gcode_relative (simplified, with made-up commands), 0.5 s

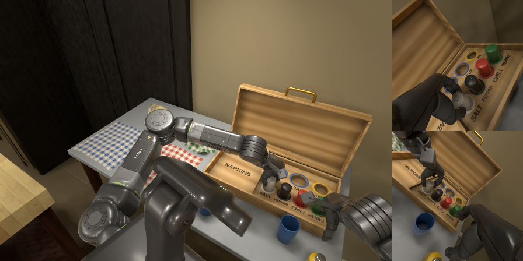R 445 -216 149, 0 0 -100, 98 21 0, 74, tips 15 2 124, 23 91 126, 7 91 126, -10 41 66, -22 40 59. L 557 -23 71, 0 -2 -100, -94 34 0, 29, tips 15 -23 124, 24 -67 126, 6 -66 125, -10 -42 56, -22 -42 51. Base. Camera -24 -144 724, 61 49 -62, 62 -78 -1

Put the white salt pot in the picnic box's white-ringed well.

T1 G91 G1 X0.0 Y0.0 Z0.0 A0.0 B0.0 C0.0 S74.2
T2 G91 G1 X0.2 Y0.0 Z-2.3 A0.0 B0.0 C0.0 S30.7
T2 M100 (thumb) -2.2 23.0 6.0
T2 M100 (index) 1.8 -14.7 4.1
T2 M100 (middle) 0.4 -10.6 3.2
